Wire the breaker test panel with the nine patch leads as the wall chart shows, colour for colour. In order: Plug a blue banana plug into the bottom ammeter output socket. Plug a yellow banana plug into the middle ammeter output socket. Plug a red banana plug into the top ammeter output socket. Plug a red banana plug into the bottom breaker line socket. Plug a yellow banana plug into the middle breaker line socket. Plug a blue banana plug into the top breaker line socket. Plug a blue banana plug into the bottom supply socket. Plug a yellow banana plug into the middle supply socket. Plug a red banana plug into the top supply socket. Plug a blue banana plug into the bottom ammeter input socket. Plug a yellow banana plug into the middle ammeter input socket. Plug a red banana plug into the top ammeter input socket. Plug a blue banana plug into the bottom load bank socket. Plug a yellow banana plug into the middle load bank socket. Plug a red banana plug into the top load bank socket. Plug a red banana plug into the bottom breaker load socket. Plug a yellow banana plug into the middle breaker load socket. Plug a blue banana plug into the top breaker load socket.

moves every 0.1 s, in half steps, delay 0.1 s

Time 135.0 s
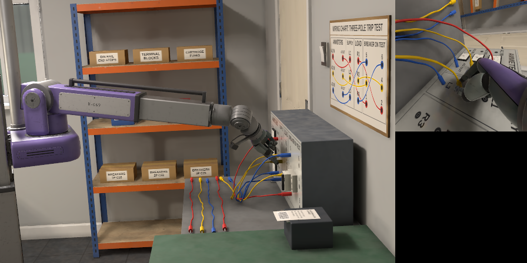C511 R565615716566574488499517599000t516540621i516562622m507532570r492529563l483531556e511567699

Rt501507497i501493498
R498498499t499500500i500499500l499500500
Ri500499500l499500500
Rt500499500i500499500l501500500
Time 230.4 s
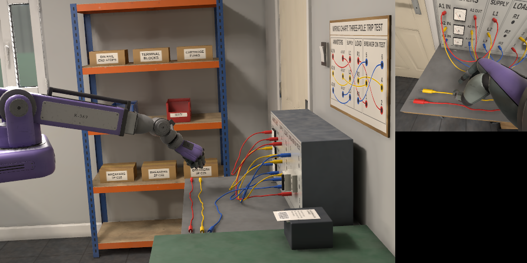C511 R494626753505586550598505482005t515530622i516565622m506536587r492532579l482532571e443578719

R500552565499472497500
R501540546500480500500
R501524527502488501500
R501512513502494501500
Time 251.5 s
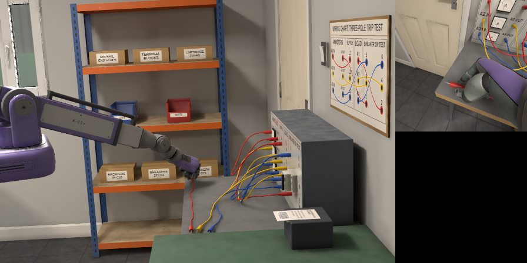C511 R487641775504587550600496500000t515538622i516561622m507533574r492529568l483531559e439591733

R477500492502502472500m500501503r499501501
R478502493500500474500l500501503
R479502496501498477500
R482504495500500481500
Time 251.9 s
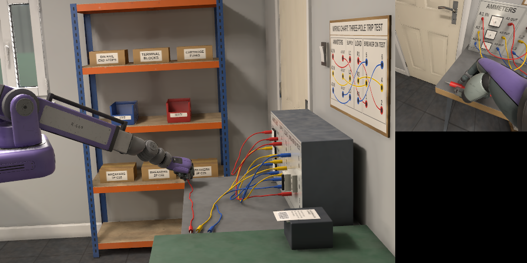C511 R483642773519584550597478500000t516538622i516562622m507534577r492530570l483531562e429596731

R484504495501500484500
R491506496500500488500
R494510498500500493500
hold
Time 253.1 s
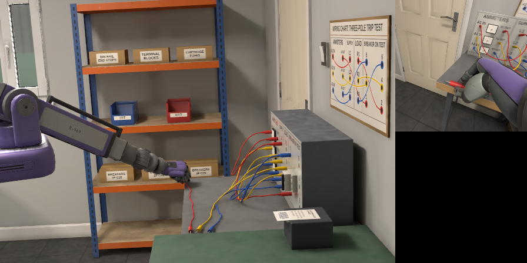C511 R481644773527582550595469500000t517538621i516563622m507534579r492530572l483531564e425601731

Rt499501500m500501503r500500501l500500503
Rt500505499i501494499
Rt500511496i502488497m500500499r500500498l501500500
R501500498t501515494i502485496m500499496r500499496l501500497
Rt500512495i501487497m500499496l501500496
R503490495502502501500t500510496i501489497m500499496r500499496l501500496
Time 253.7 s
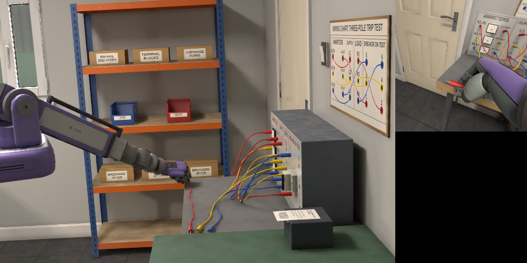C511 R481645773527582550595469500000t517539621i516562622m507534578r492529571l483531562e425601731

R505472489503510502500t500512495i502488497m500499496r500499496l501500497
R508452477504518505500t501511496i502490498m500499496r500499496l501500497
R511438462506526506500t501507498i501495499m500499496r500500496
R522432448506530509500m500500498
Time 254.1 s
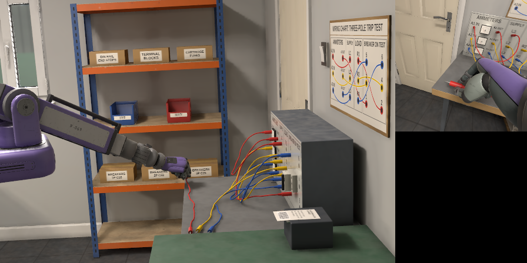C511 R483636769530582549595472488000t516538622i516561622m507532573r492528566l483531558e424593730

R539432434508536510500t500508497l500500501
R550436428509538511500t501510496i501493498r500501498
R558436423511540509500t501512495i501491498m500500499l501500500
R557436420509540508500t501512495i501489497m500500498r500501498
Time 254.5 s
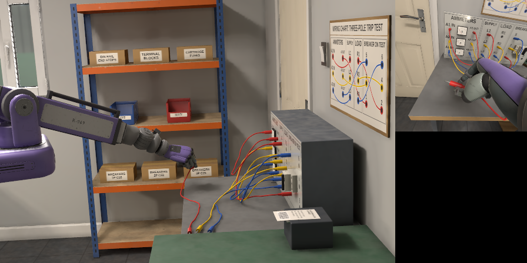C511 R493623754536581546591481463000t516539622i516562622m507533572r492529565l483531558e429581725

R553434415508540510500t501513495i502487497
R547436411508540510500t501514494i502485496r499500498
R542434408508542510500
R537436404508542510500
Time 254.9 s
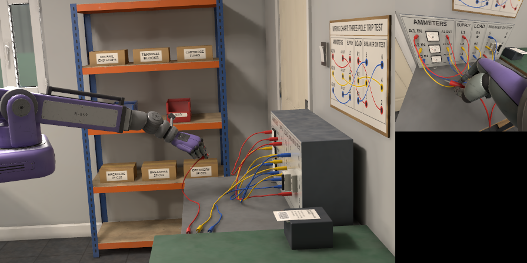C511 R503610736541582540578491438000t516539621i516561622m507533570r492529564l483531557e437568719

R530438400508540510500
R524440394509542508500
R518446392509544508500
R532456401509546511500
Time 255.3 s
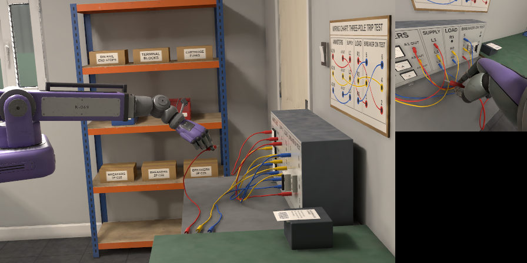C511 R508598715546583533557501418000t516539621i516561622m507533570r492529564l483531557e444556710

R562466416508546513500
R590478432508546513500
R606492445508546510500
R611502456508544510500
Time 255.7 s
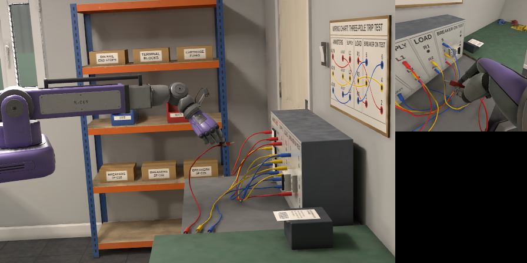C511 R524593701547585524528512405000t516539621i516561622m507533570r492529564l483531557e466549707

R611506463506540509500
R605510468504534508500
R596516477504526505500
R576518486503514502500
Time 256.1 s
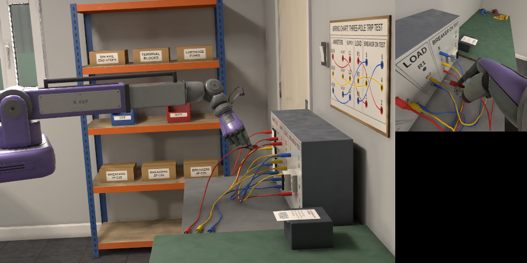C511 R546596694546587516503517401000t516539621i516561622m507533570r492529564l483531557e494549708

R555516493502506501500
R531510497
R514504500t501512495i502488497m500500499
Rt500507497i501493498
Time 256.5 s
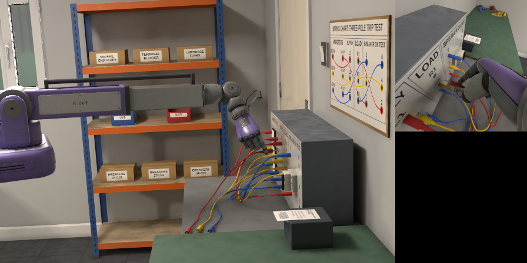C511 R554599694546587516500518402000t516539621i516561622m507533570r492529564l483531557e503551708

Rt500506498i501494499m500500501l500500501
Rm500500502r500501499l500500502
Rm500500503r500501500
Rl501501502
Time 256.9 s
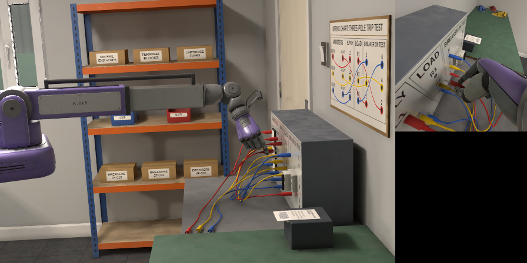C511 R554599694546587516501517402000t516538622i516562622m507533572r492530565l482530558e503551708

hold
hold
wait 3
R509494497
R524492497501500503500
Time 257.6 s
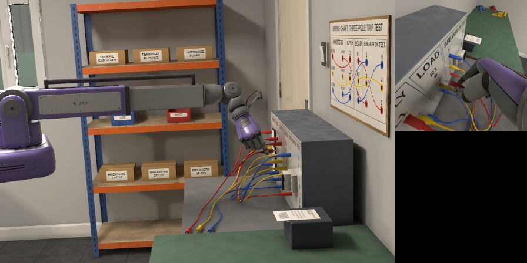C511 R555599694546587516501517402000t516538622i516561622m507533573r492530565l483531559e504551708

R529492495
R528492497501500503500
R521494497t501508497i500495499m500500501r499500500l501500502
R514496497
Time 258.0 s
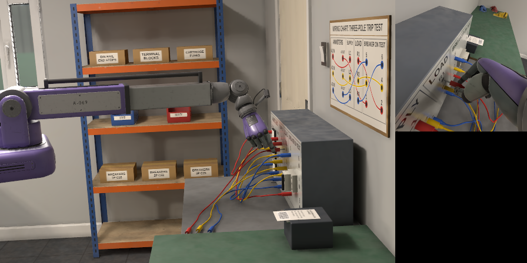C511 R561598693544588516500518402000t516538622i516561622m507533573r492530566l483531559e511550708

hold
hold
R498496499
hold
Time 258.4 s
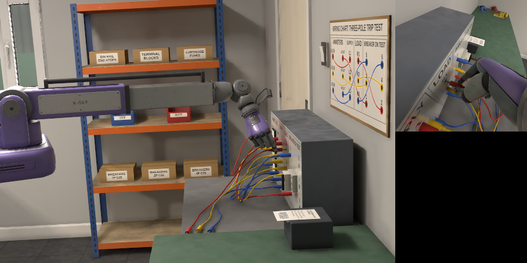C511 R562598693544588516500518402000t516538622i516561622m507533574r492530567l482531560e511550707

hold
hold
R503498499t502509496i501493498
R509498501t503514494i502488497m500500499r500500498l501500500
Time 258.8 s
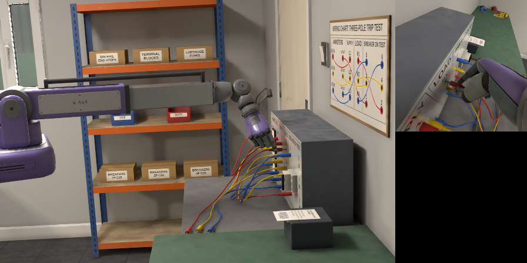C511 R562598693544588516500518402000t516539621i516562622m507533574r492530567l482531560e512550708

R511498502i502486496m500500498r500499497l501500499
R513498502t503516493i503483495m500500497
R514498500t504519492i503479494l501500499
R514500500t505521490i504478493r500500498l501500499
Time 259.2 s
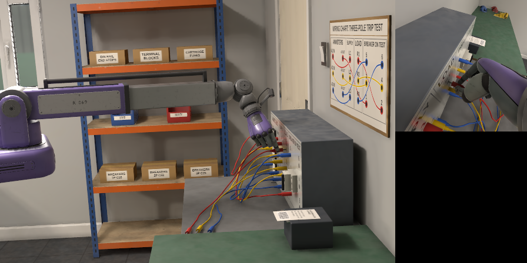C511 R564597694544588516500518402000t516545619i517555621m507533571r492529565l483531558e514549708

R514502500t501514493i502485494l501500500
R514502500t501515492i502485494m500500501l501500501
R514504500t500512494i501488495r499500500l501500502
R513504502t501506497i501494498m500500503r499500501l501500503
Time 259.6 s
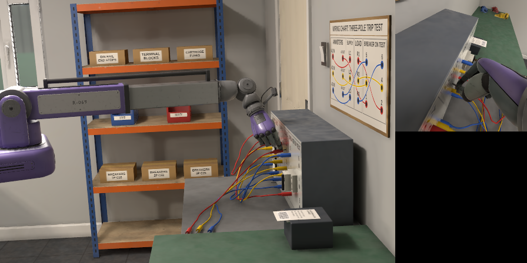C511 R567597694544588516500518402000t516545619i517555621m507533571r492529564l483530558e517549708

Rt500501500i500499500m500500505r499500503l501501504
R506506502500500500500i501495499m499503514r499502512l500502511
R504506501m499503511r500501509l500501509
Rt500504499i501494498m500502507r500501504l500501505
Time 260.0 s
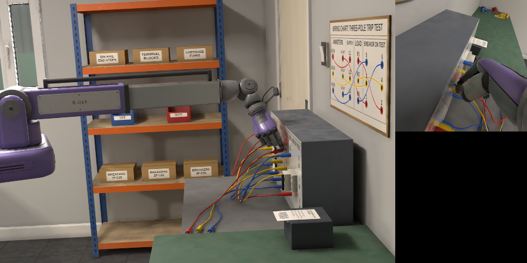C511 R568597694545588516500517402000t516543620i517555621m506534579r491530573l482531565e518549708

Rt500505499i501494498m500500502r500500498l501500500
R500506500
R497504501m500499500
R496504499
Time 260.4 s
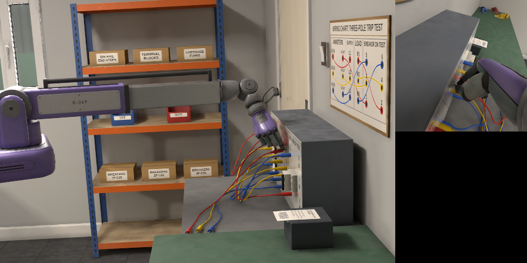C511 R568597694545588516500517402000t517543621i517554621m506535581r492531574l482531566e517549708

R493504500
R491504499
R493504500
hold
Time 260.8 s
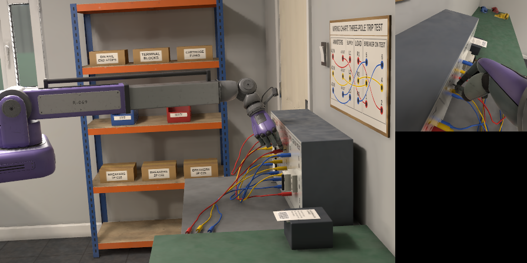C511 R567597694545588516500517402000t517543621i517554621m506534581r492530574l482531566e516549708

hold
R500504500
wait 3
Rt499501499i500499500m500501502r500500499
Rt499492501i499507502m500501503r500500502l500501502
Rt498486501i498512502r500501503
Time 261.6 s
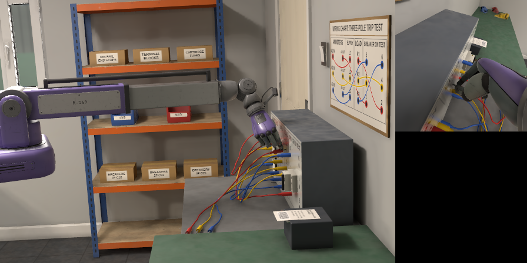C511 R567597694545588516500517402000t517541621i517555621m506535582r492531575l482531567e516549708

Rt499487501i498514502m500501503l500501502
Rt499492500i498512501m500501504r500501502l500501502
R498498499i499504500m500501503
Ri499500500l500500502
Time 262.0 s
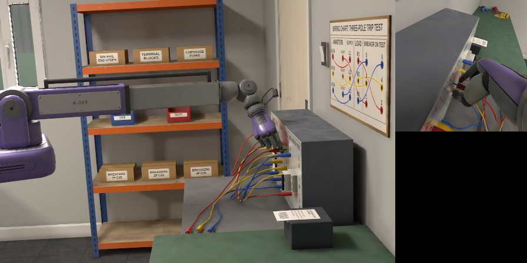C511 R567598694544588516500518402009t515528622i515569623m506536587r492532578l482533569e517550708

Ri500498500
hold
hold
R491500496
R483502496
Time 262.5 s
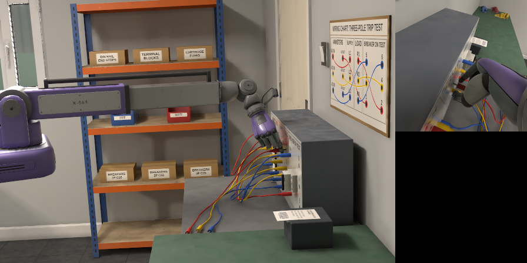C511 R567598694544588516500518402009t515528622i515568623m506536587r492532578l482532570e516550708

R479502496
R482502495
hold
hold
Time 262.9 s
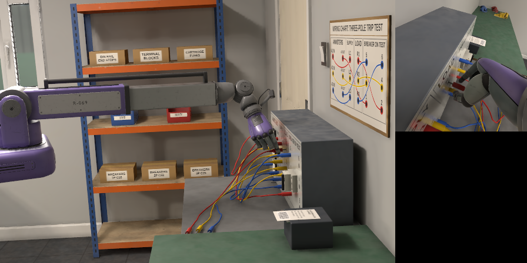C511 R563599693544588516500518402009t515528622i515567623m506536587r492532578l482532570e513551707

R498498499t500501501i500497500
Rt500504500i501494499
Rt500505500
Rt500505500
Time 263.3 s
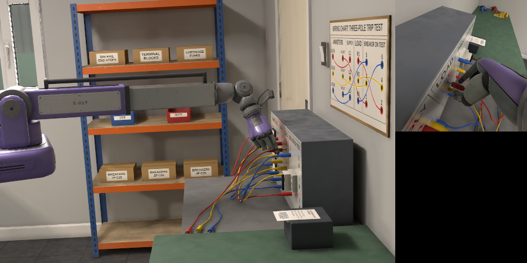C511 R563599693544588516500518402003t515531622i516562622m506536587r492532578l482532570e513551707

Rt500504500i500502500
Rt500504500
Rt500504500i499503501
Rt500505500i499503501
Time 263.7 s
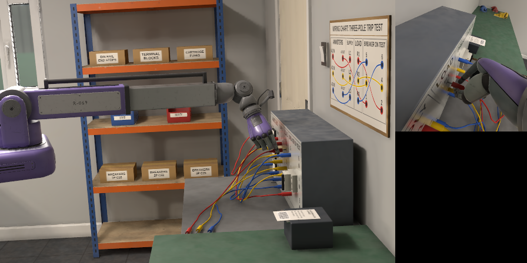C511 R563599693544588516500518402000t515535622i516564622m506536587r492532578l482532570e513551707

Rt500500499i500501501
Rt500499500i500497500
Ri500495500
Ri500495499
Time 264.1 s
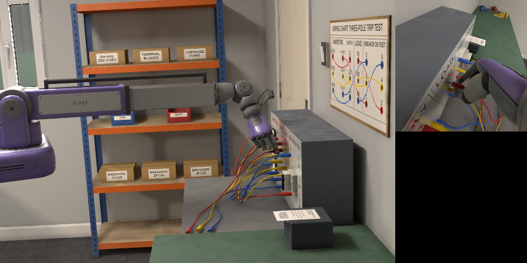C511 R563599693544588516500518402000t515535622i515564622m506536587r492532578l482532570e513551707

Ri501495499
hold
Rt501505498i500499500m500500499r500499499
Rt502511496i501494499m500499496r500499496l501500498
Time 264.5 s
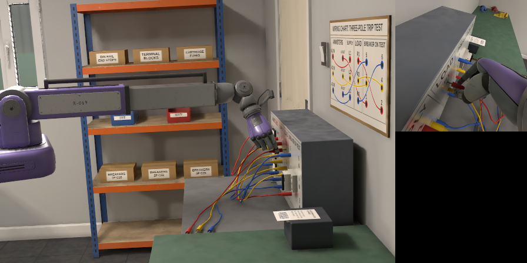C511 R563599693544588516500518402000t515535622i516561622m506536587r492532578l482532570e513551707

Rt502516494i502487497m500498496l501499496
Ri502486496m500498496r500499496l502499496
Rt501515494i502485495m501498496r500499496l502499496
Rm501498496r500499496l502500496
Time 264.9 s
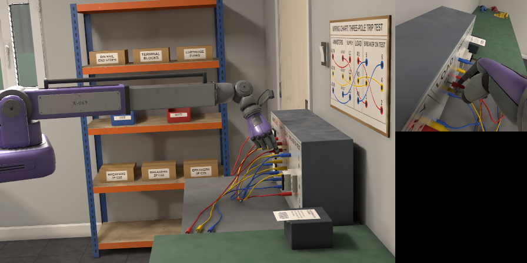C511 R563599693544588516500518402000t515537622i516560622m506534582r492530574l483531565e513551707

Rm500499496r500499496l501499496
Rm500499496r500499496l501499496
Rm500499496r500499496l500500497
Rm500499496r500499496l500500498
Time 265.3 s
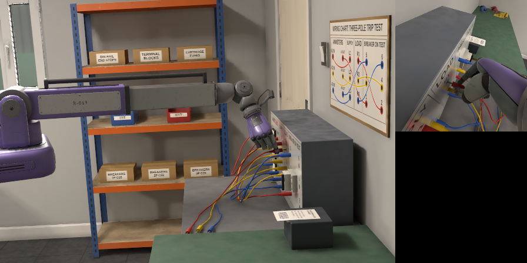C511 R563599693544588516500518402000t515537622i516560622m507533576r492529569l484530560e513551707

Rm500499496r500499496l500500498
Rm500499496r500500496l500501498
R497496501t503523490i504477492m500500497l500501499
Rt505530484i506470486
R501494503t504530484i506469486m500501498r499500497
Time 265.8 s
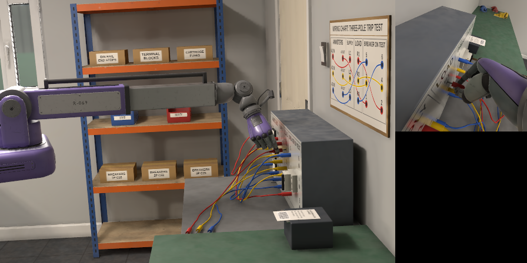C511 R563599693544588516500518402000t515538622i516560622m507532572r492529565l483531557e513550708

R504496501t504531484i506468485
R509496501l501500500
R513498502500500500500t505531483r500500498
R515498503
